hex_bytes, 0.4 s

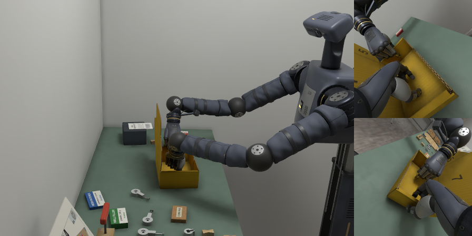R 21 786 1648, -7 100 2, 8 2 -100, 6, tips 16 30 124, 16 57 124, 7 45 60, -10 42 58, -22 41 53. L 36 810 1500, -5 100 0, 0 0 -100, 18, tips 19 -24 124, 15 -70 125, 7 -44 74, -10 -40 66, -22 -39 59. Base. Camera 1678, 1 35 94, 100 -4 0

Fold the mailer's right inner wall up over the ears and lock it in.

84E7DF8C57CF83E802FF18008008008008008008008008008008008008008008007F4809801800800800C8E7D282E7FF8007F17FF8008008008008008008008008007FF800803
